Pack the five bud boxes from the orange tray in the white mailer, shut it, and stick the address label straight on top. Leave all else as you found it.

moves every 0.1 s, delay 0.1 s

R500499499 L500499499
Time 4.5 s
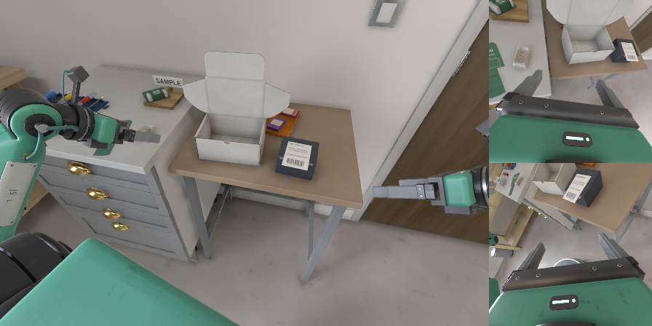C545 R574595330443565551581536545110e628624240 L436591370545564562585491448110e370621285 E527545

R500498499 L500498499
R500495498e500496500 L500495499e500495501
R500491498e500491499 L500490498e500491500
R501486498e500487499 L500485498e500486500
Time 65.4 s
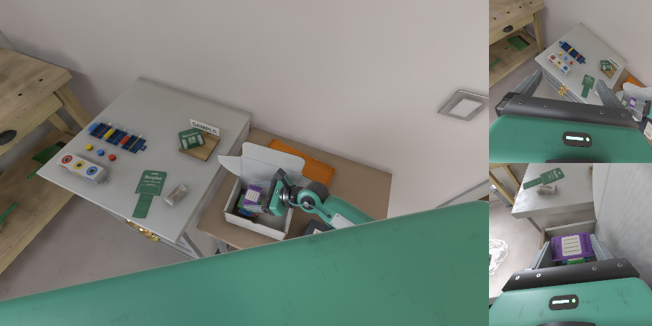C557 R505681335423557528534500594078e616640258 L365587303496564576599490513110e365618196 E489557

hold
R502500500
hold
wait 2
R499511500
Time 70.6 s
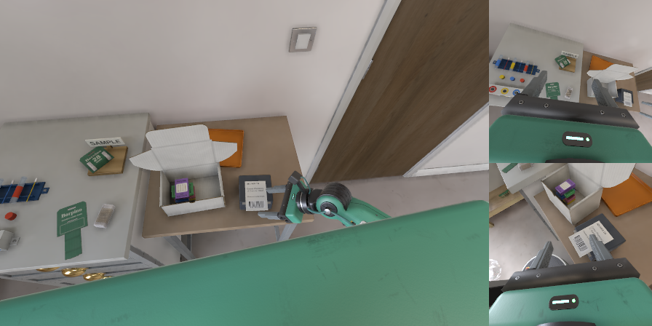C557 R515671328425563523529500596057e627632260 L368590307501564577599490507070e365618198 E489557

R485495545500487505500 L531526533503518500474
R485494547500488505500 L533528533503519500500
R483492547501489505500 L533528532503520500500
R482491546501489505500e466509543 L532527531503520500500
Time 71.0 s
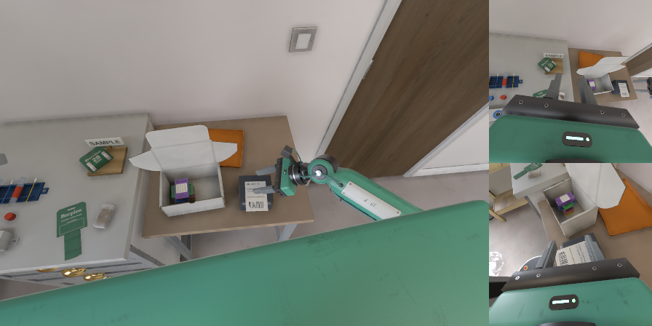C558 R508669347418557509512501599058e619633280 L381601320521561576598491480036e364619202 E489557

R482491546501490504500e462508542 L531526531503520500500
R482493546500491503500 L530526530503519500500
R481493547501491503500 L529525528503520500500
R481494546501491504500 L527524526502520500500e502510535
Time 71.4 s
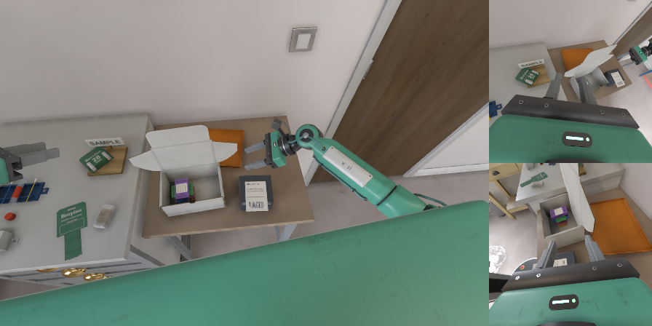C558 R500666367415552496496501600058e603635299 L394613334542558569588492453036e362620213 E489557

R480496543501492503500 L526522525502520500500
R481498539501493503500 L526521524503520500500
R485499529501494502500 L524520521503519500500
R490501518501496501500 L522519519503519500500
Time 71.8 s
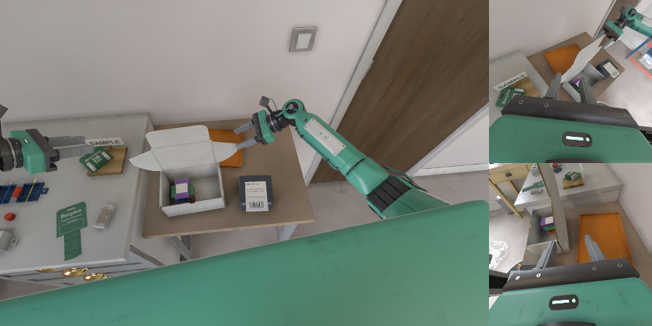C558 R492665385413547486484500599058e586632314 L404623345561556556570494429036e365624228 E489557

R495500508 L521517517503519500500
R500500501 L520516517502519500500
L519515516502519500500
L517514515502519500500
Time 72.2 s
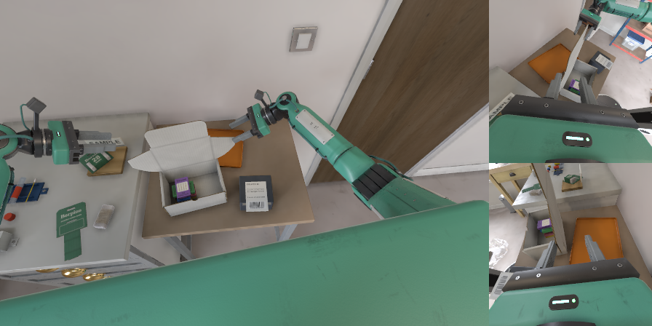C558 R490665388413547484482499598058e583631316 L413631353575554539548497412036e369627244 E489557

L515514514502519500500
L513511513502517500500
L510507509502512500500
L507504505502508500500
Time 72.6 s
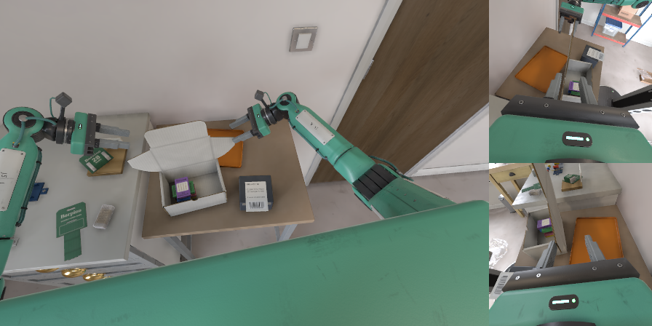C558 R490666388413547485482499598058e583631315 L419636359583553520523500403036e373626257 E489557

hold
L501499499500501501500
L500499499
hold
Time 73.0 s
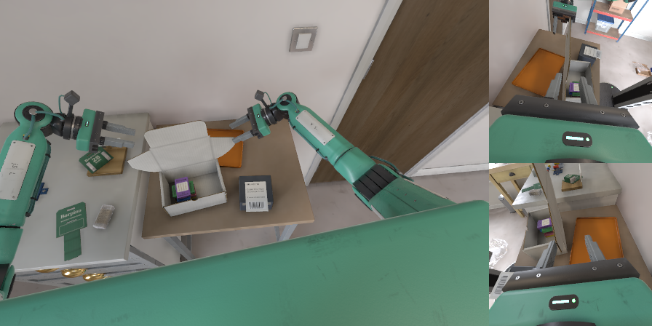C558 R490666388413547485482499598058e583631316 L420637360583553516518501402036e374626259 E489557

R500499500
R499498503500499500500 L500498499500499500500
R497498506501497500500 L499497499500497500500e503503499
R493498510501495500500 L497497498500495500500
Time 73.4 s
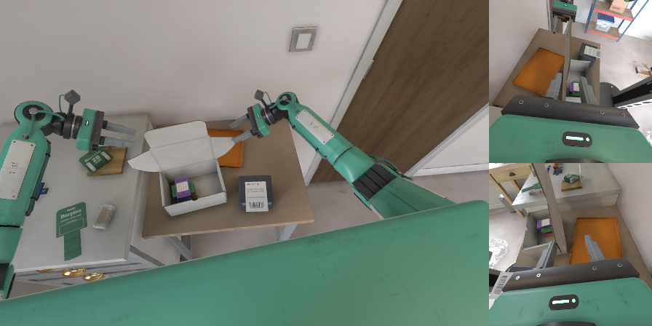C558 R489665389413547484481499598058e581630317 L419637360583553516519501402036e374626259 E489557

R490499513500494500500 L497497498500494500500
R490500511499495500500 L497497499500495500500
R492500506499497500500 L498498499500496500500
L499498499
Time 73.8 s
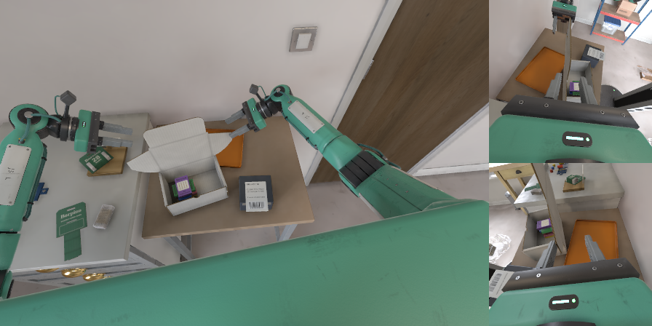C558 R485666394415547477474499596058e572625324 L418636360582553523527500404036e374627256 E489557

L501498499
hold
R501499499
hold
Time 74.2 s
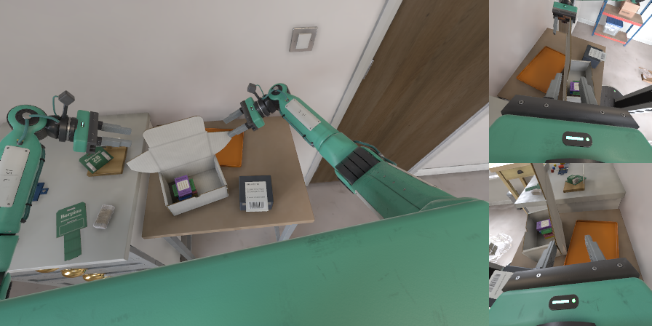C558 R485666394415547477473500596058e572625324 L418636360581553524528500404036e373627256 E488557

hold
L501499498
R500498499 L502498498
hold
hold
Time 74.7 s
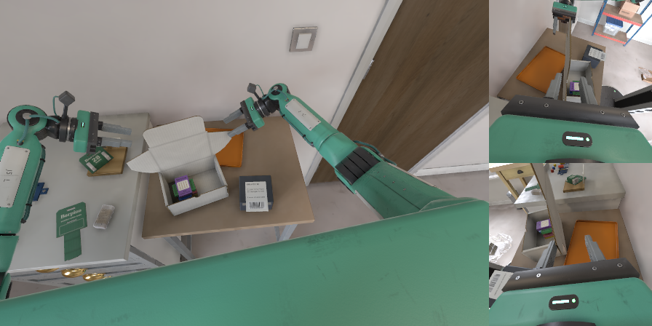C558 R484665394415547477473500596058e572625324 L418636360581553524528500404036e374627255 E489557

hold
R496499503500496500500 L507503502500496499500
R492499508499493500500 L514508505499492499494
R489498511499493500500 L520513507499492500500
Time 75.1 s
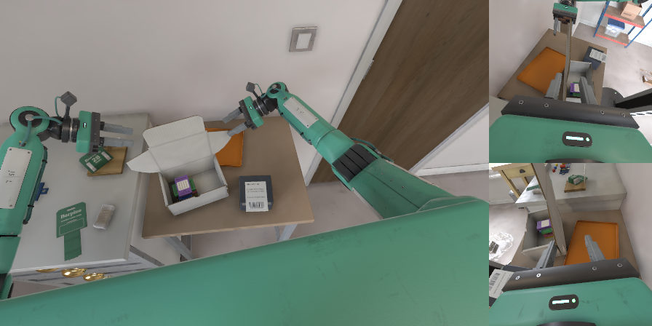C558 R482665397416547472468500595058e566621328 L421638361580553528533500406030e375629255 E488557

R490499510499494499500 L523515509499495500490
R494499505500496499500 L526515509
L524514507500499500494
R502499498500500500500 L520510505
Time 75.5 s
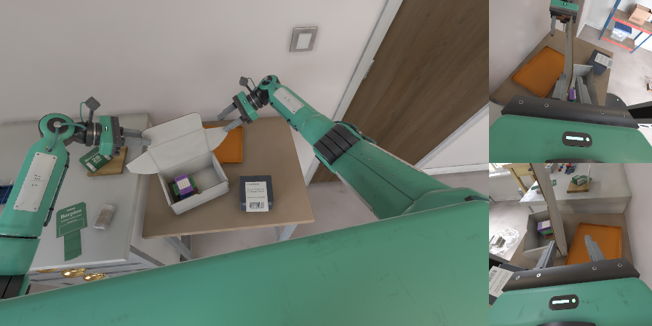C558 R480666399418547466463501593058e558615333 L431644365579553531537499407014e381633256 E489557

R502498498 L515507503
L508503502
hold
hold
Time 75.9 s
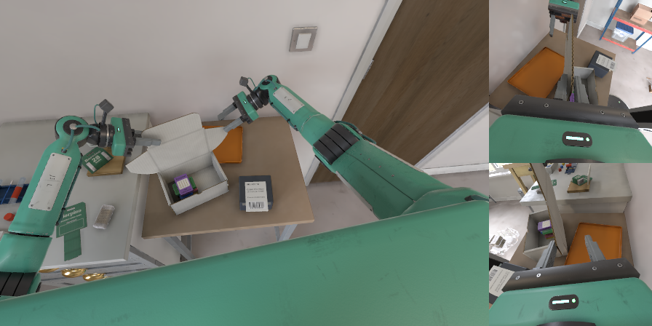C558 R480665399418547466463501593058e557614334 L434647366579553531538499407014e382634257 E489557

L500499499500500500486
hold
L501499499
hold
hold
